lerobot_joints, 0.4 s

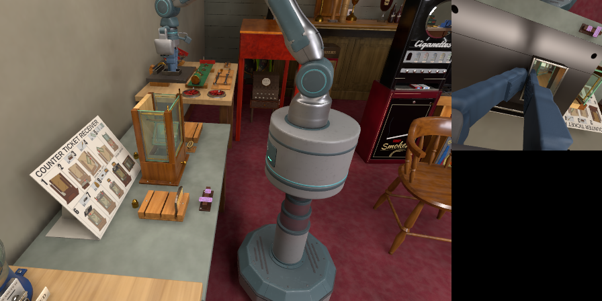R joints 23 29 88 1 63 -15, 571 -230 420, 1 2 -100, 15 99 2, 2. Torso joints 243. Base. Camera 414 949 743, -6 -85 -52, -100 5 2
{"j1.pos": 23.5, "j2.pos": 29.2, "j3.pos": 87.6, "j4.pos": 1.2, "j5.pos": 63.1, "j6.pos": -15.5, "grip.pos": 3, "t1.pos": 243.2, "forward.pos": 0.0, "left.pos": 0.0, "turn_left.pos": 0.0}

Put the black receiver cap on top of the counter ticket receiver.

{"j1.pos": 15.9, "j2.pos": 31.0, "j3.pos": 85.8, "j4.pos": 0.3, "j5.pos": 62.8, "j6.pos": -8.3, "grip.pos": 0, "t1.pos": 243.2, "forward.pos": -0.1, "left.pos": -0.1, "turn_left.pos": 0.0}
